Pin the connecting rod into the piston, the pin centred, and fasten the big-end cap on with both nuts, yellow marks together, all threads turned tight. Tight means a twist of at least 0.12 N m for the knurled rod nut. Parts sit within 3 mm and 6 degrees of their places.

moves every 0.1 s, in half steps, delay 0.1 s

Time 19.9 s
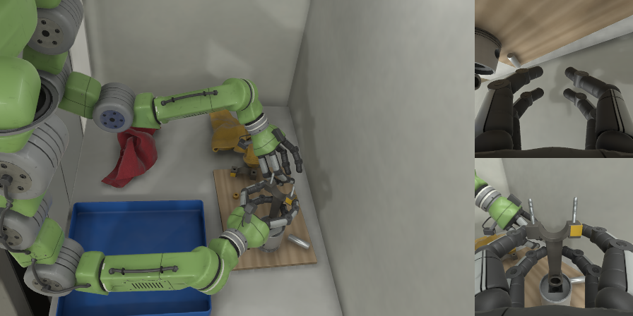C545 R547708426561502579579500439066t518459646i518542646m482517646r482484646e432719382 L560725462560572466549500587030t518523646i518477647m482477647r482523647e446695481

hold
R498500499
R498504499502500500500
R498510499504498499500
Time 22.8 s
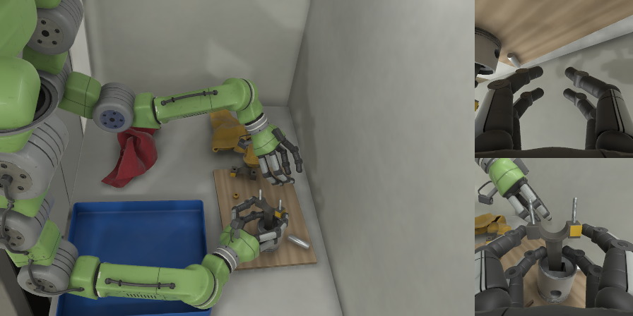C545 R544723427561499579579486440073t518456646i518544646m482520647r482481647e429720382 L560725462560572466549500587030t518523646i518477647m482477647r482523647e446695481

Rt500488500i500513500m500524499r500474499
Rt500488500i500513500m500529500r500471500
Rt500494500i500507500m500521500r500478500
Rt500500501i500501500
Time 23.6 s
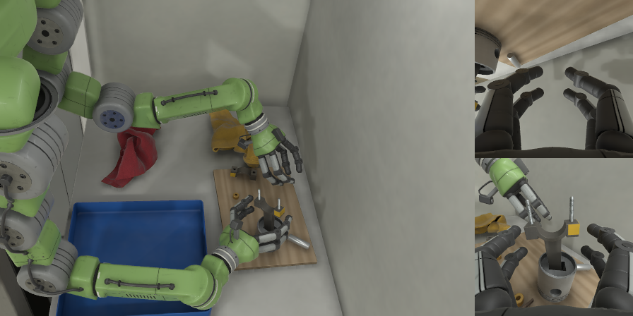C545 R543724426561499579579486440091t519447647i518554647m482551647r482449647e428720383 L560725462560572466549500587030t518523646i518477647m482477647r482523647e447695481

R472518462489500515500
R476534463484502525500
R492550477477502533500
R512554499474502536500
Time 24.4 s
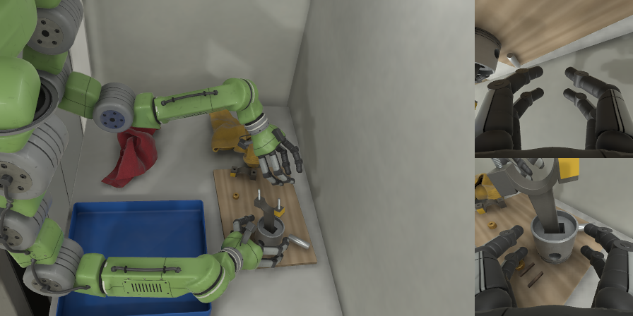C545 R545740424556541572579499439083t519451647i518550647m482549647r482451647e432719382 L560725462560572466549500587030t518523646i518477647m482477647r482523647e447695481

Rt500502500i500495500m500495500r500505500
Rt500502500i500495500m500495500r500505500
R498498500t500502500i500495500m500495500r500505500
Rt500503500i500495500m500495500r500505500
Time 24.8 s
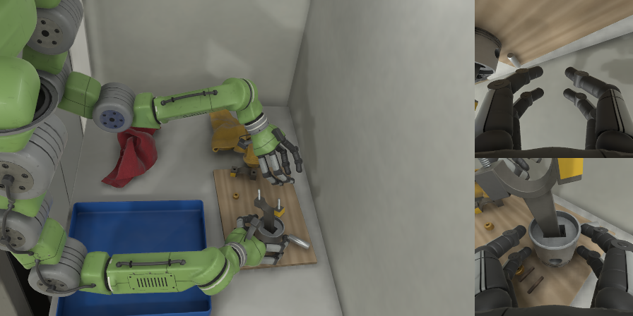C545 R546740425555544571579500439074t519454647i518544647m482543647r482457647e434719382 L560725462560572466549500587030t518523646i518477647m482477647r482523647e446695481

Rt500504500i500495500m500495500r500505500
Rt500504500i500499500m500495500r500505500
Rt500505500m500495500r500505500
Rt500505500i500501500m500501500r500501500
Rt500505500m500501500
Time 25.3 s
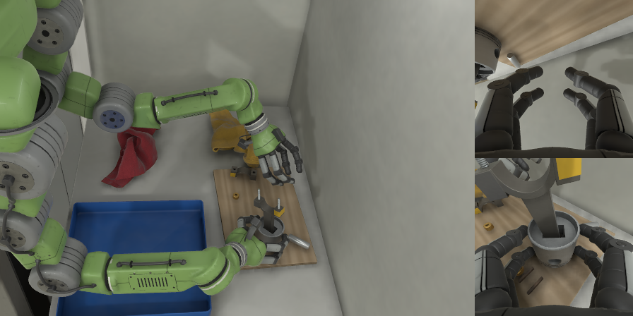C545 R546740425555544571579500439066t519459647i518541647m482539647r482462647e434719382 L560725462560572466549500587030t518523646i518477647m482477647r482523647e446695481

Rt500505499i500492499m500492499r500508499
Rt500515497i500475496m500474495r500524495
Rt500526493i500460489m500459487r500538488
Rt500530492i500457486m500456484r500542485
Rm500458484
Ri500459486m500459485
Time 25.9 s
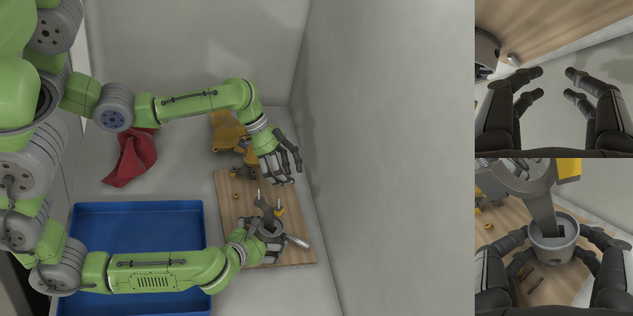C545 R546740425555544571579500439061t519462646i518539646m482536646r482464646e434719382 L560725462560572466549500587030t518523646i518477647m482477647r482523647e446695481

hold
R498496499
R498492499
R498488499
R497480497501498498500
R493476487501494498500 L499500494
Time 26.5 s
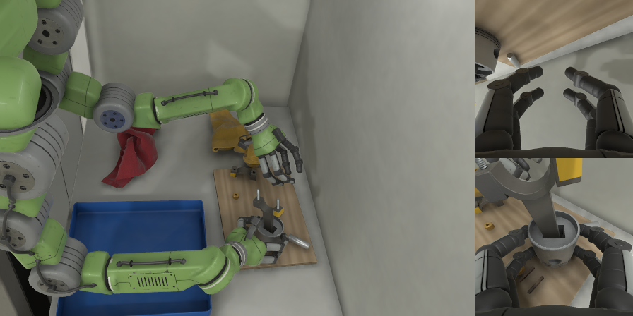C545 R546739425555544571579500439060t519462646i518539646m482536646r482464646e434719382 L560725462560572466549500587030t518523646i518477647m482477647r482523647e446695481

R487480474500490500500 L501500481
R480482464500486500500 L505504462
R478488454502482500500 L508506444
R477494452502482500500 L511510429
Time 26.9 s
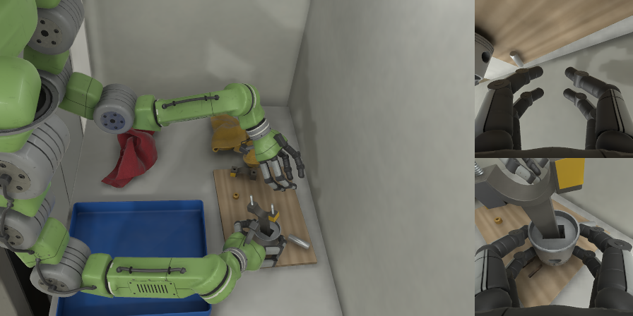C545 R542737419549544575584500446060t519462646i518539646m482535646r482465646e436719382 L561726457560572466549500587030t518523646i518477647m482477647r482523647e447695480

R475496453500482500500 L513510422
R479496460500484498500 L513512422
R485494473501488498500 L509516430
R490494486502492500500 L506518436
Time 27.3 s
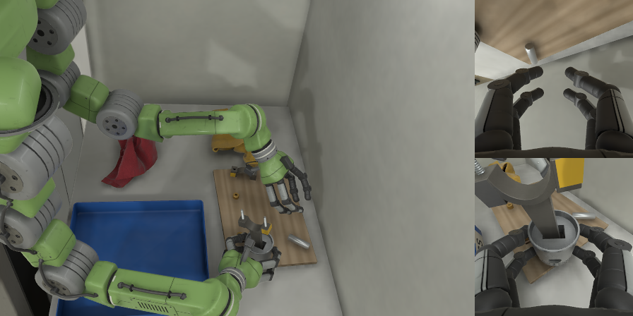C545 R538737410540544581590500456060t519462646i518539646m482535646r482465646e439718380 L565729440560573467549500587030t518523646i518477647m482477647r482523647e451695475

L502522444
R498496499 L501522456
L498514469
L497508482
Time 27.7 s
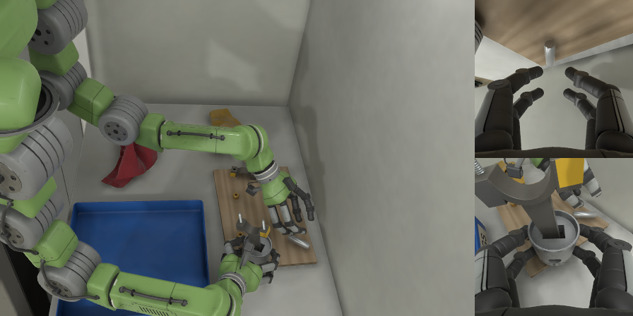C545 R537737408537544582591500458060t519462646i518539646m482535646r482465646e440718380 L566734429560573467549500587030t518523646i518477647m482477647r482523647e453695470

hold
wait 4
L497498503
R496494501
L497496503
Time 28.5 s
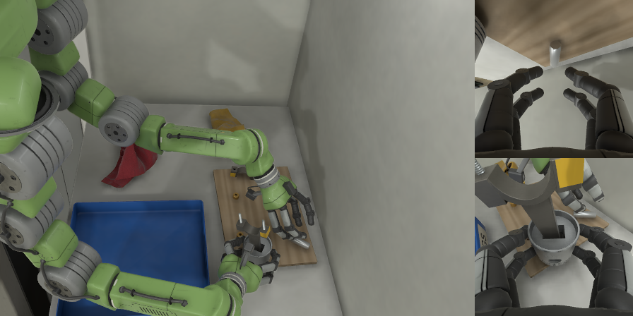C545 R537737408537544582591500458060t519462646i518539646m482535646r482465646e440718380 L566735427560572466549500587030t518523646i518477647m482477647r482523647e454696470

hold
hold
L498508500
L498518500
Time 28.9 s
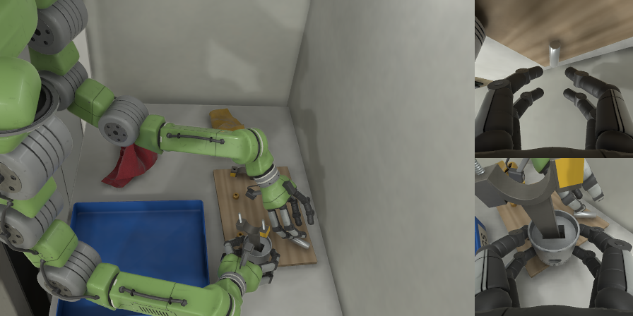C545 R537737409537544582591500458060t519462646i518539646m482535646r482465646e440718380 L566735427560572466549500587030t518523646i518477647m482477647r482523647e454696470

L499528502
L499534502t500498500i500503500m500503500r500497500
L498532500t500495500i500505500m500505500r500495500
L498520500
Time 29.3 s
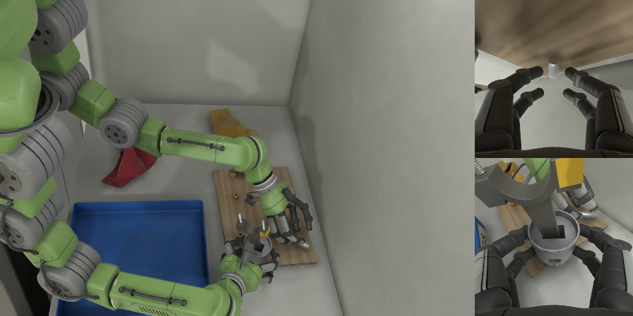C545 R537737409537544582591500458060t519462646i518539646m482535646r482465646e440718380 L566742428560573466549500587028t518522646i518478647m482478647r482522647e454697470

L498508500t500495500i500505500m500505500r500495500
Lt500495500i500505500m500505500r500495500
Li500505500m500505500r500495500
Lt500495500i500505500m500505500r500495500
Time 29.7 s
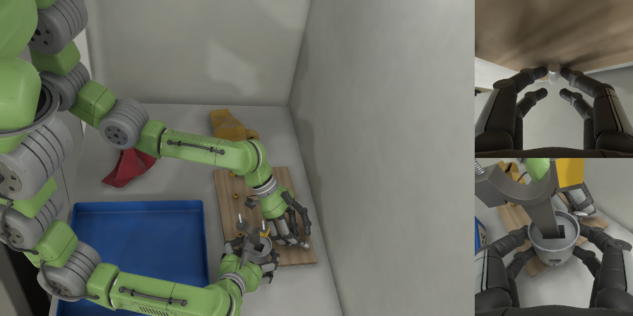C545 R537737408537544582591500458060t519462646i518539646m482535646r482465646e440718380 L566744427560572466549500587016t518515646i518483647m482484647r482516647e454698470

Lt500501500i500501500m500505500r500495500
Lt500501500m500505500r500495500
Lm500505500r500495500
Lm500505500r500495500
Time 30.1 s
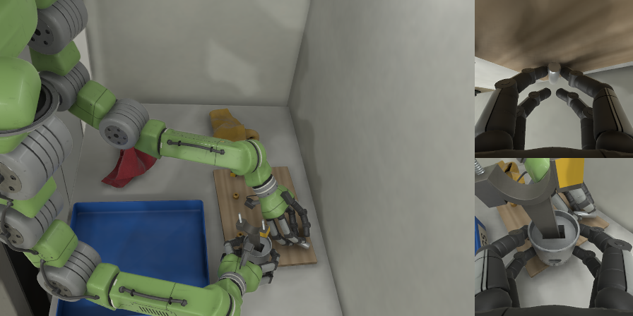C545 R537737409537544582591500458060t519462646i518539646m482535646r482465646e440718380 L566743427560572466549500587016t518516647i518484647m482489647r482511647e454698470

Lm500505500r500495500
Lt500495499i500506498m500505498r500495498
Lt500488495i500517493m500514492r500486492
Lt500486494i500520491m500517490r500483490
hold
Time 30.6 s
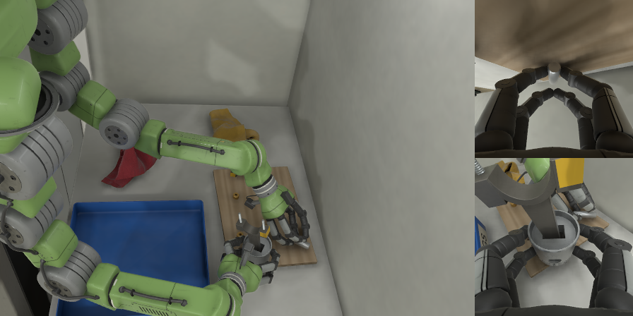C545 R537737408537544582591500458060t519462646i518539646m482535646r482465646e440718380 L566744427560572466549500587013t518514647i518485646m482494646r482506646e454698470

Li500519492m500516492r500484492
L496498501
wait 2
L497492503500504502500
L496484507503510503500
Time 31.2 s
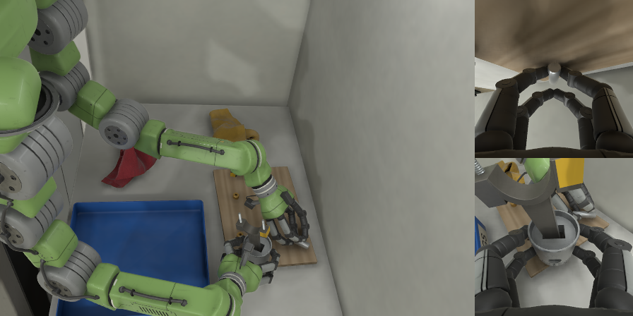C545 R537737409537544582591500458060t519462646i518539646m482535646r482465646e440718380 L566744427560572466549500587011t518514646i518486646m482495645r482505645e454698470

L491474513505520503500
L486470518505532505500
R499494502 L480472526506540507500t500486494i500521491m500518491r500482491
R503494503500498500500 L477476531506544507500t500483492i500525488m500522488r500478488
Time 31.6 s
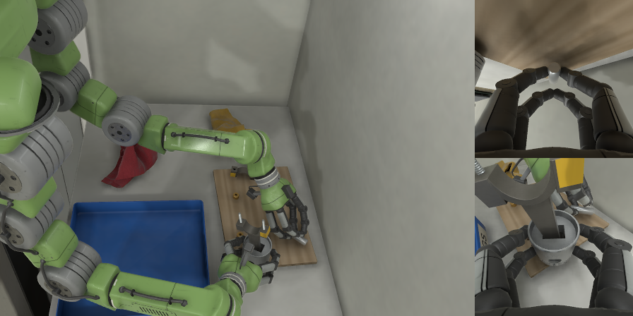C545 R537737408537544582591500458060t519462646i518539646m482535646r482465646e440718380 L564740429553575461561499579011t518514646i518486646m482495645r482505645e456696471

R510496506496492501500 L474484534503544505500t500480491i500528486m500525485r500475485
R515496509494486501500 L474488536501544504500t500478489i500532483m500528482r500472482
R519496512494482501500 L472496536499546502500t500476487i500535480m500531479r500469479
R524496512494478501500 L473498532496546501500t500473485i500538476m500534476r500466476
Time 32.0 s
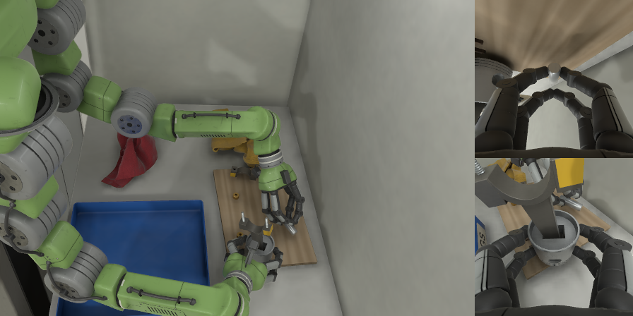C545 R539737410532546583593500464060t519462646i518539646m482535646r482465646e445718379 L559736436535578449583500556011t518513646i518486646m482495645r482505645e460693476

R526496514494476501500 L476502527494546500500
R526496512494478500500 L479506522491544498500
R524496512496478499500 L485506514491538498500t500474485
R524496512496478501500 L489504507491532498500
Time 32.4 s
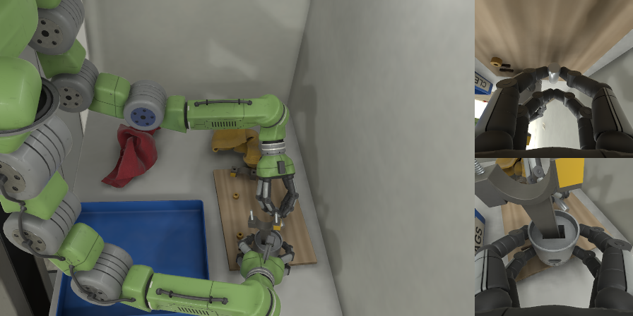C545 R545738413518550585598499480060t519462646i518539646m482535646r482465646e459714376 L554737441516576437597501525010t518513646i518487646m482495645r482505645e466690480

R526496512498478500500 L495502503493522498500
R526496514498476500500 L496500501498512499500
R522496513500478502500
R519496510500482502500
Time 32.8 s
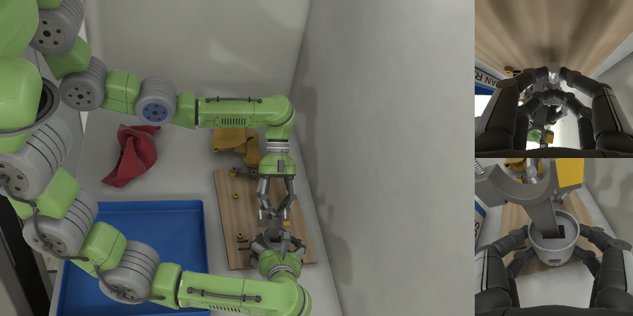C545 R551738416502552586600500497060t519462646i518539646m482535646r482465646e473708375 L553738442505573431600500508010t519513646i518486646m482495645r482505645e472688482

R512500507500488500500
R505502505501494498500
R500504502 L496498501
R498500500500500500500
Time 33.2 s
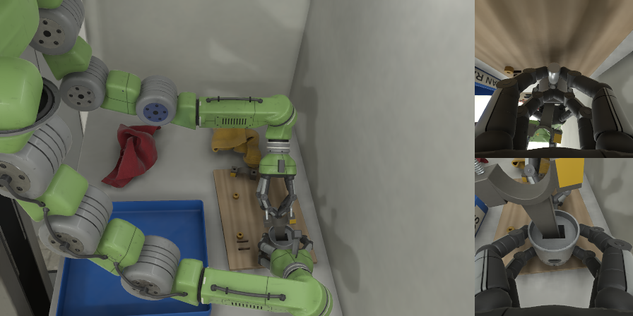C545 R554739417493551586600500508060t519462646i518539646m482535646r482465646e481704375 L553738442505573432600500507010t519513646i518486646m482495645r482505645e472688482

R498498499 L496498501
hold
hold
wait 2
L498498499
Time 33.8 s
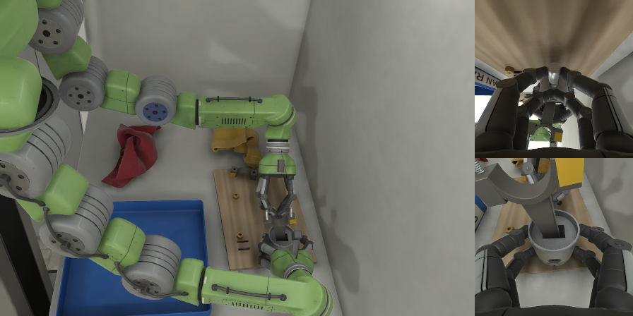C545 R554740418493551586600500508060t519462646i518539646m482535646r482465646e482704375 L552738442505573432600500507010t519513646i518486646m482495645r482505645e472688482

hold
hold
hold
L497498497498498500500
L498498492496498499500
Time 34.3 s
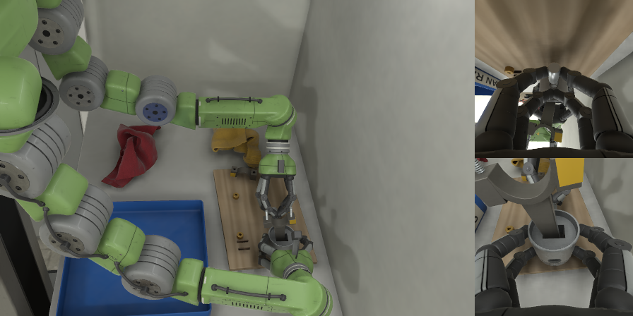C545 R554740418493551586600500508060t519462646i518539646m482535646r482465646e482704375 L552738442505573431600500508010t519513646i518486646m482495645r482505645e472688482

L499498490496498499500
L499498488496498499500
L498496486
L499498488
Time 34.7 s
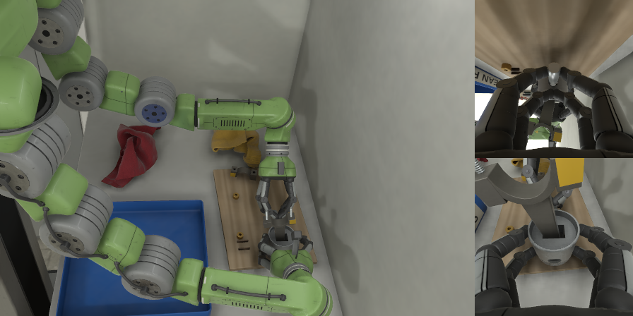C545 R554740418493551586600500508060t519462646i518539646m482535646r482465646e482704375 L553739439506570429600500509010t519513646i518486646m482495645r482505645e471688481

L499498488
L499498488
L499496488
L499496490
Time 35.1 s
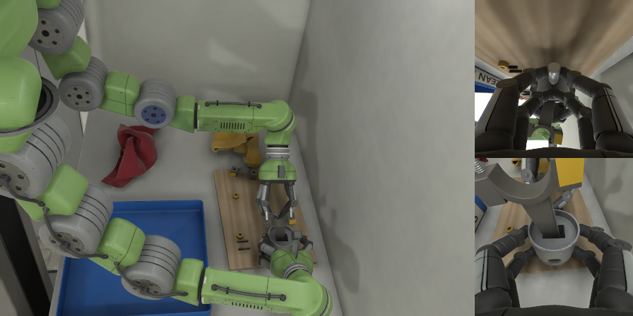C545 R554740417493551586600500508060t519462646i518539646m482535646r482465646e482704375 L553739437506571429600500509010t519513646i518486646m482495645r482505645e471689480

L499498490
L498498490
hold
hold
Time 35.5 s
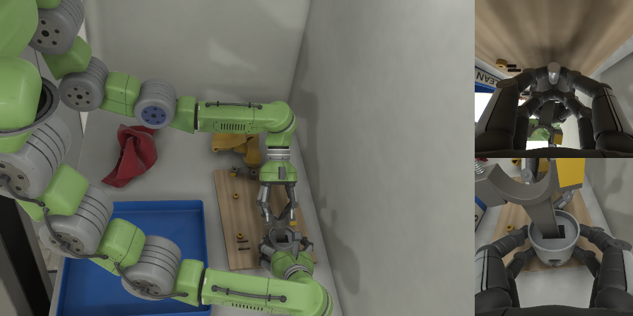C545 R554740417493552585600500507060t519462646i518539646m482535646r482465646e482704375 L553738436506571430600500509010t519513646i518486646m482495645r482505645e472689480

hold
L498498492
hold
L497500488
L497500486
L498500484
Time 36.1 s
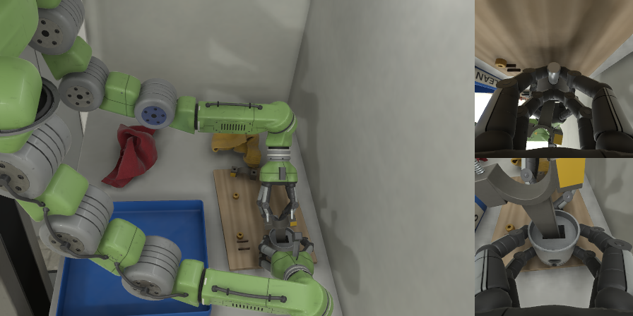C545 R554740416494552585600500507060t519462646i518539646m482535646r482465646e482703375 L553738435506571430600500509010t519512646i518486646m482495645r482505645e472689480

L497502482
L497502480
L497500480
L499500482
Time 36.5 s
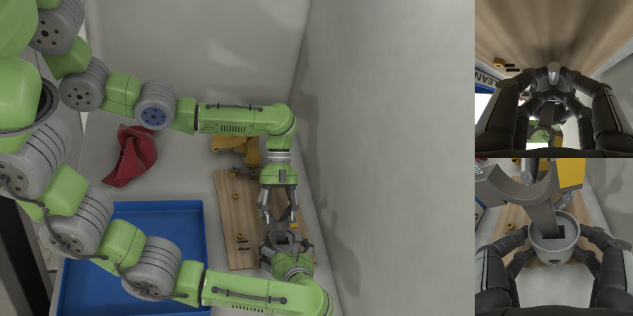C545 R554740415494552585600500507060t519462646i518539646m482535646r482465646e482703374 L553739434506571430600500509010t519512645i518486646m482495645r482505645e472689479

L497500482496500499500
hold
hold
hold
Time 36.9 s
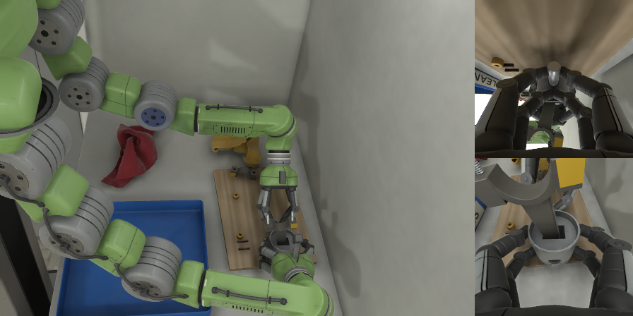C545 R555740415494552585600500507060t519462646i518539646m482535646r482465646e482703374 L553739433506571430600500509010t519513645i518487646m482495645r482505645e472689479

L498498484
hold
L497498482
hold
L497498488
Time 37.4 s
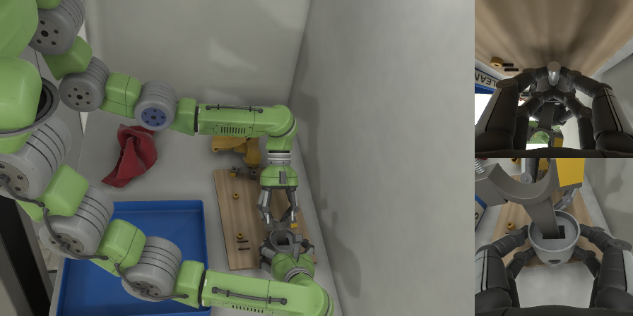C545 R555740415494552585600500507060t519462646i518539646m482535646r482465646e482703374 L553739433506571430600500509010t519513645i518487645m482495645r482505645e472689478

L497500495
L496500501
L495500505t499480490i500530484m500527483r500473483
L498500507t500493497i500511496m500510495r500490495
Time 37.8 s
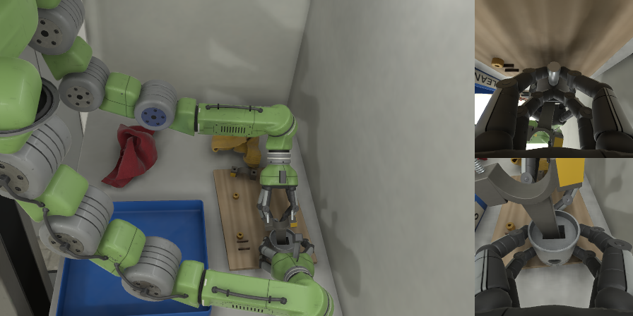C545 R555740415494552585600500507060t519462646i518539646m482535646r482465646e482703374 L553739434506571430600500509010t519513645i518487646m482495645r482505645e472689479

L497500505t500501500i500500501m500499500r500501500
L497500505i500499500m500499500r500501500
L496500507498496500500t500502500i500499500m500499500r500501500
L492498518498488500500t500502500i500499500m500499500r500501500
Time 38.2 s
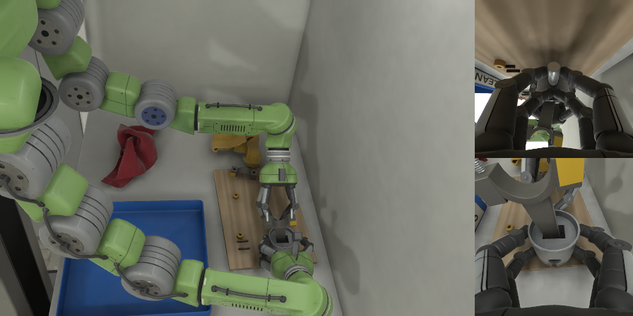C545 R554740417494552585600500507060t519462646i518539646m482535646r482465646e482704375 L553739435506570429600500509014t519514646i518484647m482493646r482507646e472689480

L490494534498482499500t500506500i500496500m500493500r500507500
L488490549495476497500t500511500i500492500m500486500r500514500
L487490555495472497500t500509501i500494500m500486501r500514501
Re504500501 L489492544496476499500t500503501e462508514
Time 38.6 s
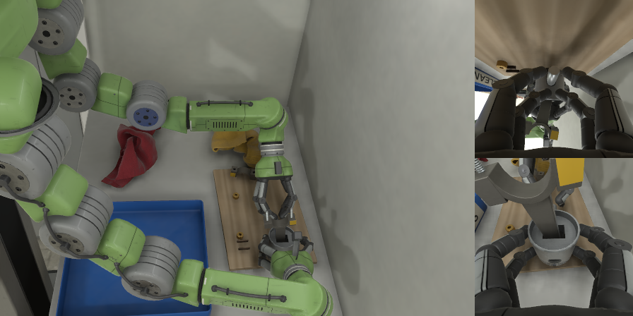C545 R554740417493551585600500508060t519462646i518539646m482535646r482465646e482704375 L552738441516569429598500522024t519521646i518481646m482487646r482512646e465692482

L492494527496484499500
L495496514m500498500r500502500
L497498505498498500500
Lm500499500r500501500
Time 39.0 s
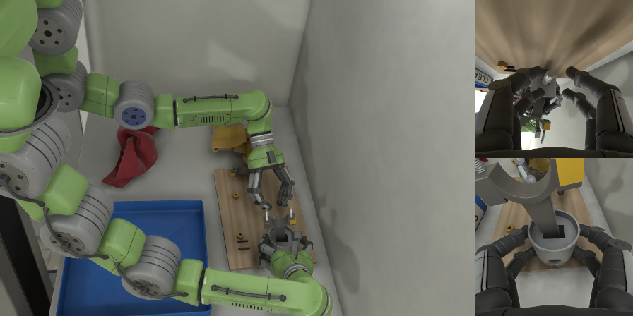C545 R554740417493552585600500508060t519462646i518539646m482535646r482465646e482704375 L551737448525567430594500534030t519524647i518477647m482478647r482522647e458694484

hold
Lt499499500
Lt499488501i500502502m500502502r500498502
Lt500472501i500503506m500506506r500494505
Lt500454494i500508508m500511508r500490508
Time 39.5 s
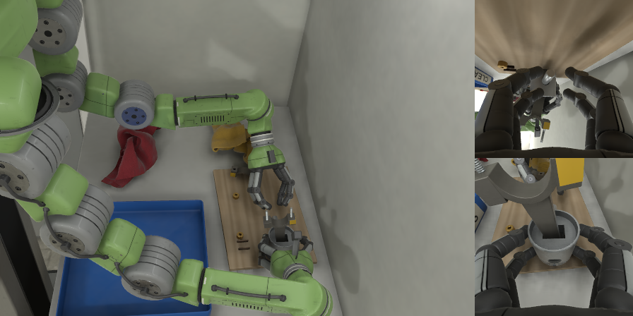C545 R554740417493551585600500508060t519462646i518539646m482535646r482465646e482704375 L551737448525567430594500534028t518521647i518477647m482477647r482523647e458694484

Lt500451485i500514506m500508507r500487506
Lt500462483i500512503m500510503r500490504
Lt500476486i500514500r500493501
Lt500486491i500510500m500504500r500496499
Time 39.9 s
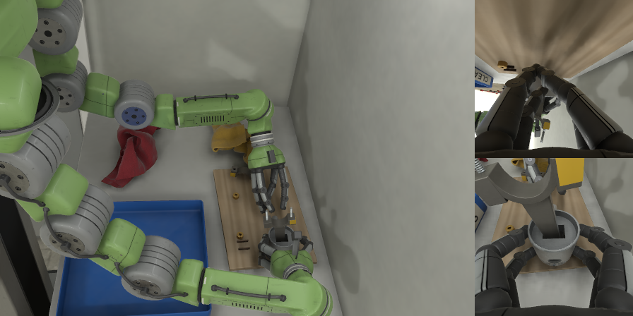C545 R554740417493551585600500508060t519462646i518539646m482535646r482465646e482704375 L551737448525567430594500534000t518480645i518472657m482485656r482513655e458694484

Lt498493494i500519496m500504497r500494496
Lt492502498i500524484m500506485r500494485
Lt486514501i500522465m500503466r500498467
Lt485521501i500517456m500500458r500502459
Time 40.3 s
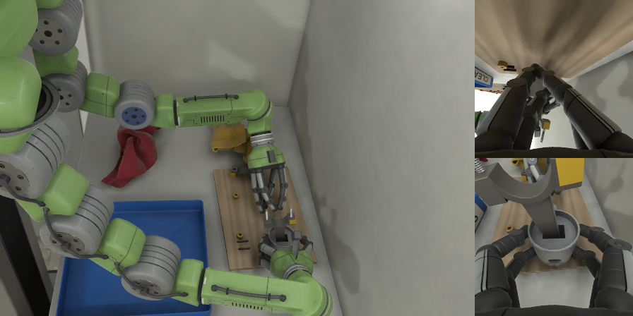C545 R554740417493551585600500508060t519462646i518539646m482535646r482465646e482704375 L551737448525567430594500534000t514482645i518475653m482493649r482505648e458694484

Lt491515501i500510464m500497465r500505469
Lt495509500m500497484r500506482
Lt497504500i500495496r500504494
Lt498502500i500498497m500498497r500503497
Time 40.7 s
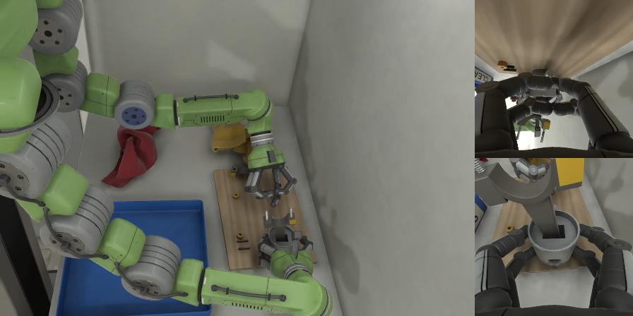C545 R554740417493551585600500508060t519462646i518539646m482535646r482465646e482704375 L551737448525567430594500534000t501499646i518488613m482491611r482509611e458694484

L498500500i500500496
L498506499t500500501i500501496
L497512497t500500501
L499520494t500499500
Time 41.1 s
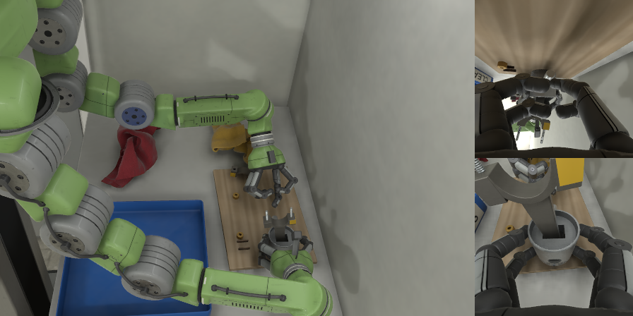C545 R554740417493551585600500508060t519462646i518539646m482535646r482465646e482704375 L551738448525567430594500534000t500501646i518488610m482489609r482511609e458694484

L499526490t500499500i500501499
L498520486
L498510484
L501500481
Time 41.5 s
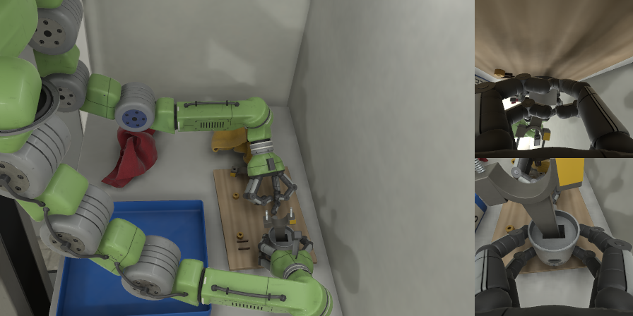C545 R554740417493551585600500508060t519462646i518539646m482535646r482465646e482704375 L551742446525567430594500534000t500500647i518488609m482489608r482511609e458696483

L501496479
L501496473
L502496467
L502496460
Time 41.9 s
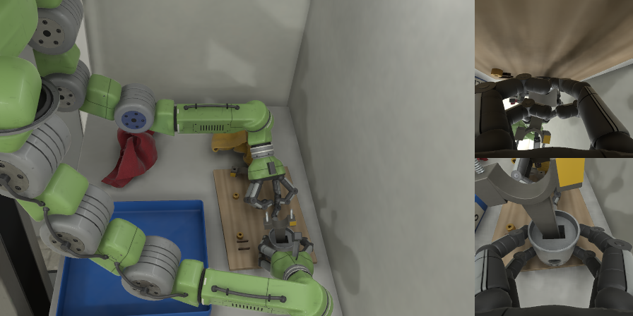C545 R554740416493552585600500507060t519462646i518539646m482535646r482465646e482704374 L552743443526567431594500535000t502500647i518489608m482489608r482511609e459696482

L502494458
L501494456t497498499
L500494452
L500494451t494497498
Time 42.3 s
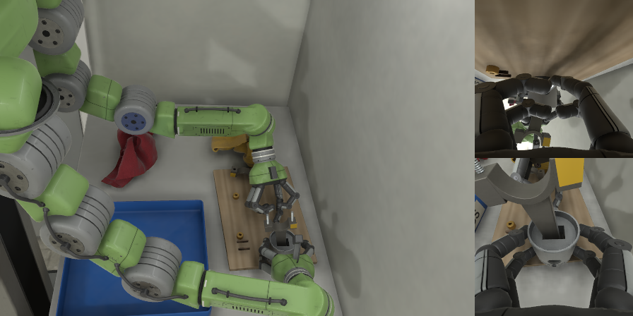C545 R555740414494552585600500507060t519462646i518538646m482535646r482465646e482703374 L553743439526568431594500535000t505503649i518489608m482489608r482511609e459696481

L501494448
L502494450t491494496
L500494452
Rm500461488r500540487 L501494456t489493495
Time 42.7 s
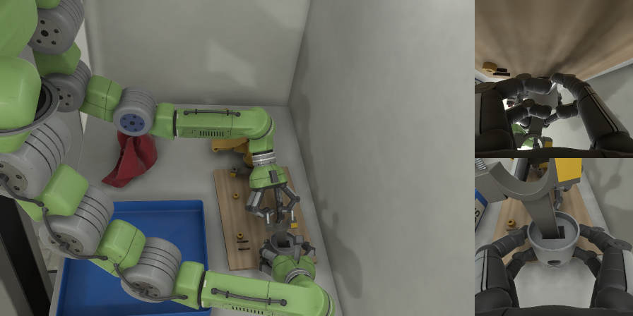C545 R555739413495554584600500506060t519462646i518538646m482535644r482465645e482703373 L553743437526569433593500536001t508506651i518489608m482489608r482511609e459696479

Lt487491493
Lt486490492
Lt485490491
Lt485490490
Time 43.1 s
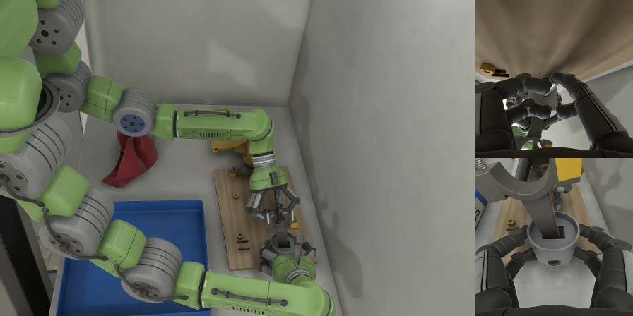C545 R555739412495554584600500507060t519462646i518538646m482535644r482465644e482703373 L553743436526570433593500536000t508505650i518489608m482489608r482511609e459696479

L499486463t485489489
L498486469t487489490
L495490487t491497494
L495490495t492502498
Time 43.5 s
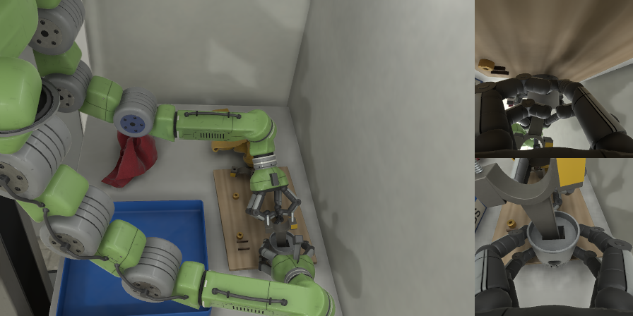C545 R554740414493553585600500508060t519462646i518538646m482535644r482465644e482703374 L553743434526568432594500535000t500493642i518489608m482489608r482511609e459696479

R496500526 L494490501t491504499
L493490506t492507500
L493490506t492508500
R497500511 L495494505t493509500
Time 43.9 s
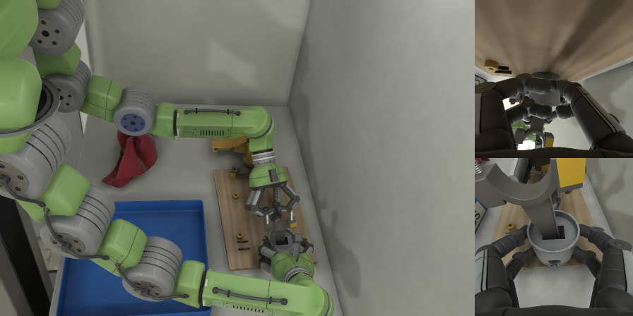C545 R554740416493551586600500508060t519462646i518538646m482535645r482465645e482704375 L552741437525567430594500534000t499492641i518489608m482489608r482511609e458696480

L499496502t493510501
L500496498t493508500
L500496492t493509501
L500496485t492514502
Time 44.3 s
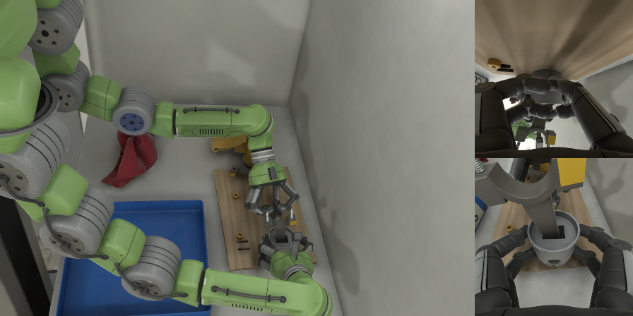C545 R554740417493551586600500508060t519462646i518538646m482535645r482465645e482704375 L552741437525567430594500534000t500494642i518489608m482489608r482511609e458696480

L500498484t493513502
L501498481t493516503
L501500481
L502500483
